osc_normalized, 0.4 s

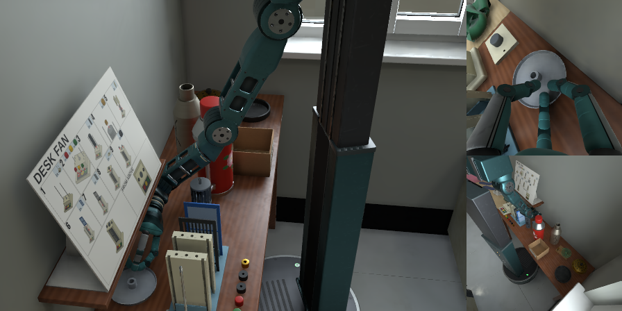R 501 179 35, 39 62 -68, 8 -76 -64, 14, tips 0 -16 153, 13 8 152, -13 8 152. Base. Camera 353 1135 1094, -11 -79 -60, -99 16 -3

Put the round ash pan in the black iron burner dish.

[0.052, 0.031, -0.040, -0.021, 0.064, -0.087, 0.80, 0.000, 0.000, 0.000, 0.000, 0.000, 0.000, 0.000, 0.000, 0.000, 0.000, 0.000, 0.000]
